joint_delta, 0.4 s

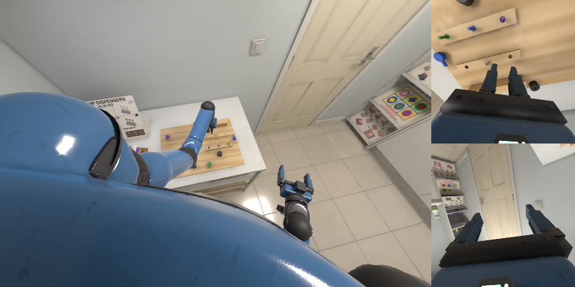R joints -3 -42 143 -1 -30 1, 392 -203 315, 94 3 -34, -4 100 0, 94. L joints 8 23 69 -1 -92 3, 573 286 97, 1 1 -100, -19 98 1, 27. Torso joints 800. Base. Camera 90 27 908, 44 19 -88, 40 -92 0

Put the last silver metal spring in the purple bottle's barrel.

R498499501496501504500 L456561342507594497500 B500500500
